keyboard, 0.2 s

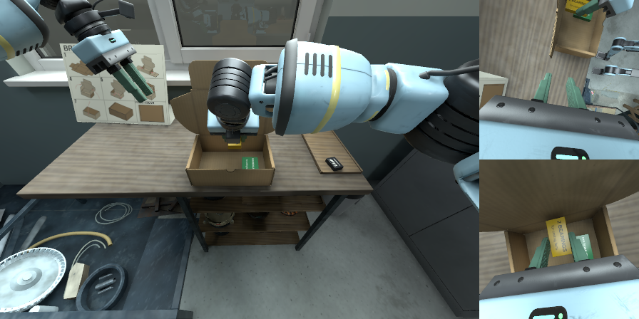R -14 281 371, 0 85 53, 100 1 -1, 37. L -241 166 401, 37 93 0, 1 0 -100, 30. Base. Head 0 45. Camera 1147, 0 71 71, 100 0 0

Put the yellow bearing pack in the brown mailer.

R> a11 f43 w1 x7
